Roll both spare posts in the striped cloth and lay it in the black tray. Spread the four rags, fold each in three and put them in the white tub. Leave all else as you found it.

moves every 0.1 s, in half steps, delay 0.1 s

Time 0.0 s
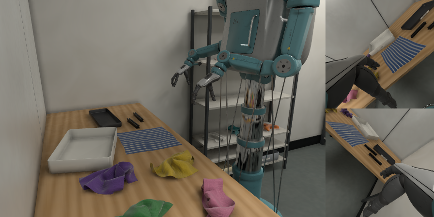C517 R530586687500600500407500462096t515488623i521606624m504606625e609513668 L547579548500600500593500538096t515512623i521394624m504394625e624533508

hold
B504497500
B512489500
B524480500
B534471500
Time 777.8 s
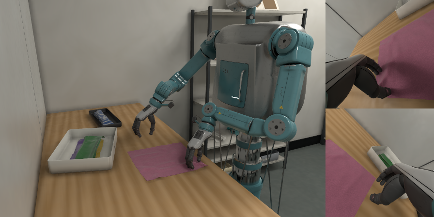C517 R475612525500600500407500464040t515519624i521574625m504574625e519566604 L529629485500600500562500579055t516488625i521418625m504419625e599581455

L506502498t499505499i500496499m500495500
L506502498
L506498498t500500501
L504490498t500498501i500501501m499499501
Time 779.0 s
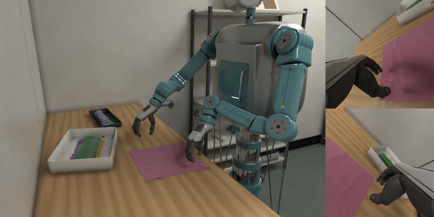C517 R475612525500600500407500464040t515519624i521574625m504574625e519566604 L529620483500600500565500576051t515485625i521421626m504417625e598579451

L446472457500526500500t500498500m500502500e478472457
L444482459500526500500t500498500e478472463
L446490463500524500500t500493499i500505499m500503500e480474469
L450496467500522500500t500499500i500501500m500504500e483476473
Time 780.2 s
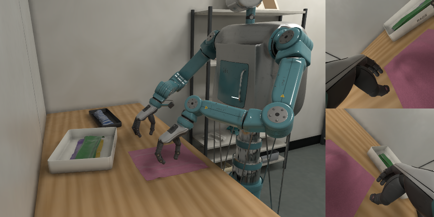C517 R475612525500600500407500464040t515519624i521574625m504574625e519566604 L501613465501600500592499540040t515480624i521425626m504425625e587567437

hold
hold
hold
R504512496 L496510504500502500500
R506526494 L494522508
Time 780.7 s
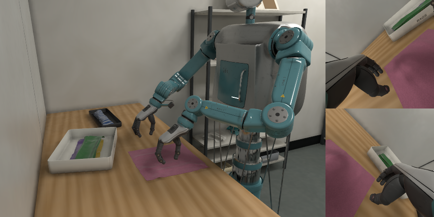C517 R475612525500600500407500464040t515519624i521574625m504574625e519566604 L501613465500600500592500540040t515481624i521425626m504425625e587567436

R508534492 L493530510500504500500
R508536492 L492530508
R508536492500502500500 L492532506500504500500
R506536494 L494532506500504500500
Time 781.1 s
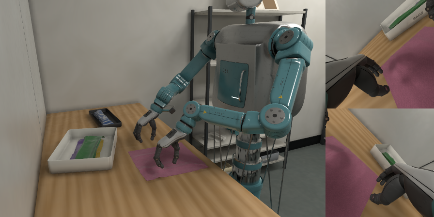C517 R476618523500600500407500464040t515519624i521574625m504574625e521568603 L500618467500600500593500538040t515481624i521425626m504425625e586568439

R504534496 L496530506
R502532498e502502496 L498528502500502500500
R500526498e500502498 L500526500
R498522500e504502498 L500522500
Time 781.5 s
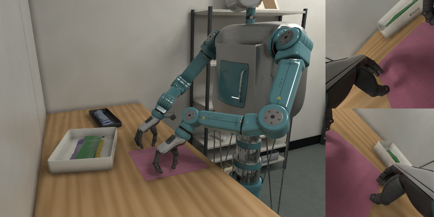C517 R477625522500600500406500465040t515519624i521574625m504574625e522570601 L499625468501600500594499535040t515481624i521425626m504425625e586570441

R500518500 L500518500
R500514500 L500514500
L500510500
L500504500
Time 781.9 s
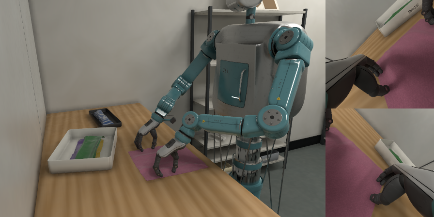C517 R477629522500600500406500465040t515519624i521574625m504574625e523570600 L499629468500600500594500535040t515481624i521425626m504425625e586570442

R500504502 L500504500500500500500
Rt500501500 Lt500498500i500502500m500502500
Rt501505500i500497500m500499500 Lt501495500i500504500m500501500
Rt501509499i500494499m500497499 L502504500t501490499i500507499m500503500
Rt501510498i500493499 Lt501487497i500509498m500504499
R500504502t501511498i500493499m500496499 Lt501488497i500508498m500505499
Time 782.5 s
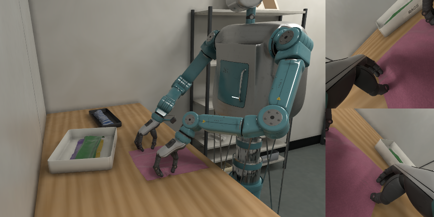C517 R477629522500600500406500465033t515524624i521571625m504572625e523570600 L499629468500600500594500535032t515476624i521430625m504428625e586570442

Ri500495499m500496499 Lt500493498
R502502502m500497500 Lt500499500i500501500
Rm500497501
L502500502t500500501i500501501m500501501
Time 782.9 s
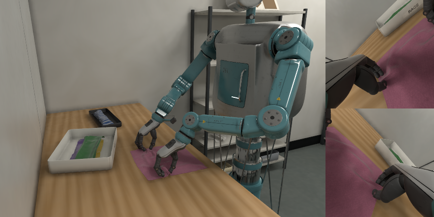C517 R477629522500600500406500465020t516532622i521565624m504569624e523570600 L499629468500600500594500535018t516467622i521436624m504432624e586571442

Rt499499501 Lt500500501i500501501
Rt500503500i500497500m500498500 Lt500496500i500504500m500503500
Lt500495499i500504499m500504500
R502502502t500508498i500494499m500496499 L502502500t500494499i500505499m500504500
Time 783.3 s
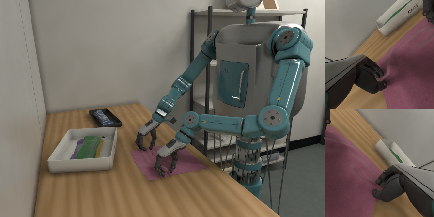C517 R477629522500600500406500465016t516533623i521563624m504566624e523570600 L499629468500600500594500535015t516466623i521438624m504433624e587571442

Lm500503500
R502502500t500508497i500494498m500496499 Lt500495499i500504499m500503500
Rt500505499i500496500
Rt501509497i500494498m500496499 Lt501494498i499505499m500504499
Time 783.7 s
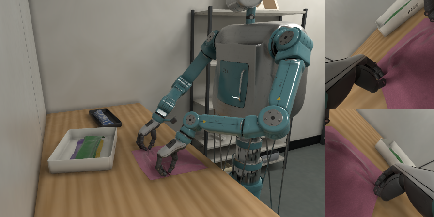C517 R478629522500600500406500465004t516541621i521558623m504562623e524570600 L500629468500600500594500535005t516460621i521443623m504438624e587571442

R502500500i499494498m500496499 L502502500
Rt501512495i499491497m501495499 Lt501491497i500507498m500505499
Rt501511496 L502500500i500506498
Rt501512495i500489496m500496499 Lt501486495i500509497m500505499
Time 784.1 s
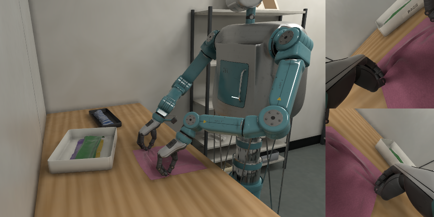C517 R478629522500600500406500465000t516543620i520558623m504558623e524570600 L500629468500600500594500535001t516459621i520445623m504441623e587571442

R500500502t501513495i500489496m500496499 L500498502i499510497
R502498502i500488496 L500498502t501484494i499512496m500504499
Rt501514495 L500498502t501484493i499513495m500503499
R502498500t501514494i499487495m500497499 L502498500t502483492i499514494m500504499
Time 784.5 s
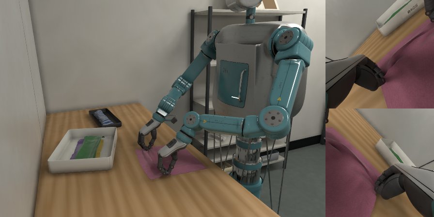C517 R478629522500600500406500465000t516544621i521557624m504555622e524570601 L500629469500600500594500535000t516457622i521444624m504446623e587571442

R500496500t501515493i499486495m500496499 L502496500
hold
R500498500m500496499 Li500515494
Rt502516493i498486494m500496499 Lt502483492
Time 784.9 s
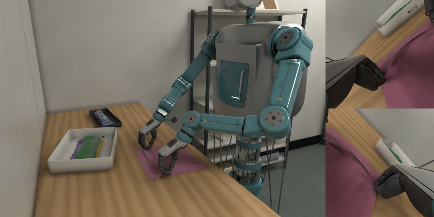C517 R478628522500600500406500465000t516545621i522556624m504554623e524570601 L500628469500600500594500535000t516457622i520444624m504447623e587571442

hold
Ri498486494m500496499 Lt502482492
Ri499485494 Lm501504499
Rt502517493 Li499515494
Rm501495498
R502500498t502517492 Li499516494
Rt501517492i497484493 Lt502481492m500504498
Rm500495498
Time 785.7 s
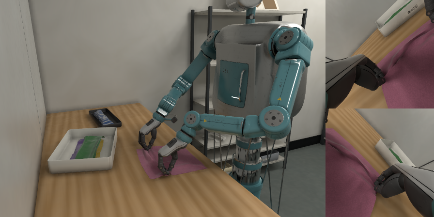C517 R479628522500600500406500465000t517545622i523556625m504553623e524570601 L500628469500600500594500535000t516457622i520445625m505447623e587571442

Lm500504498
Lt503480491i501517493m500505498
hold
R500498500 L500498500
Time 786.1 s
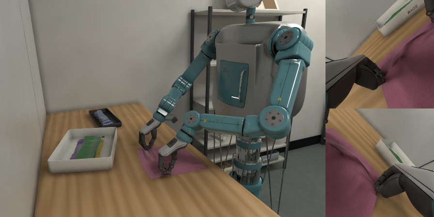C517 R479628522500600500406500465000t516545622i521556625m504552623e524570601 L500628469500600500594500535000t516456622i522446625m504447624e587571442

R500494500 L500494500
R500490500 L500490500t501480491
R500488500 L500488502m500505498e498494492
R502488500 L500488502
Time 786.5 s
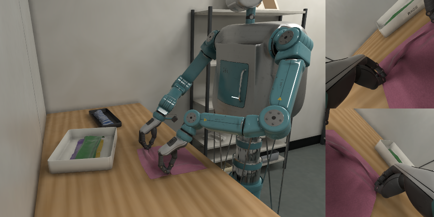C517 R479627522500600500406500465000t516545622i521556625m504552623e524570601 L500627469500600500594500535000t517456622i525447625m504448623e587571442

R502488500 L502488502
R502488500 L502488502m501505498
R500488500 L500488502i494516493
R500490500 L500490502
